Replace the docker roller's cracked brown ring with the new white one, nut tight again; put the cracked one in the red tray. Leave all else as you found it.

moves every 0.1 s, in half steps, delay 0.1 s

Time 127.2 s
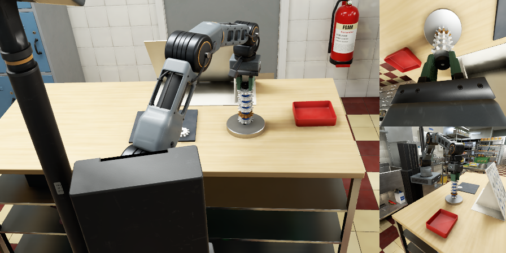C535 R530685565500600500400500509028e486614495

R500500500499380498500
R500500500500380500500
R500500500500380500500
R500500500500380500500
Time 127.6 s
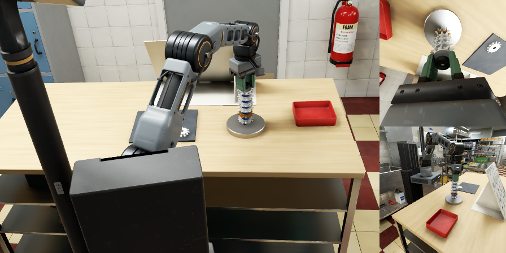C535 R530685565500600500428500431028e486614495

R500500500498380501500
R500500500498382501500
R500500500500380500500
R500500500500380500500
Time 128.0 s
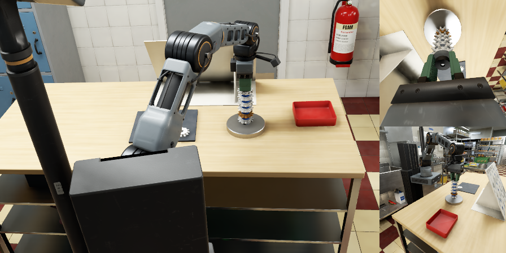C535 R530685565500600500505500400028e486614495

R500500500498380501500
R500500500498406501500
R500500500500452500500
hold
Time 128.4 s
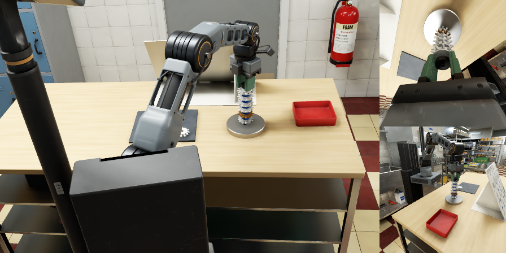C535 R530685565500600500571500429028e486614495

hold
R500500500499500498515
R500500500500500500508
hold
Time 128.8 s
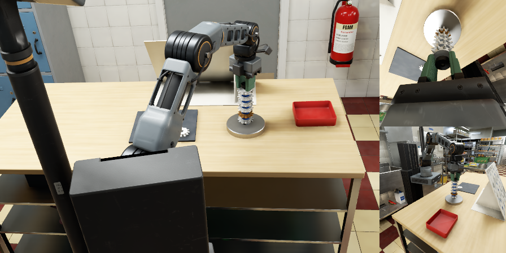C535 R530685565500600500572500431028e486614495

hold
hold
hold
R500500500499508498500
R500500500500548500500
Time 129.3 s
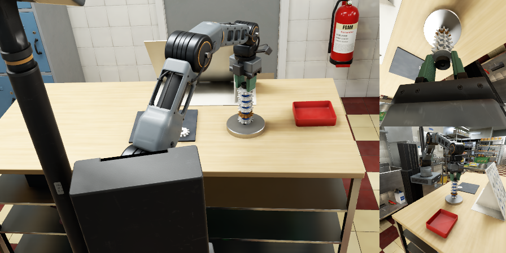C535 R530685565500600500572500430036e486614495

R500500500500590500500
R502500499500614500500
R500500500500620500500
R500500500502620499500
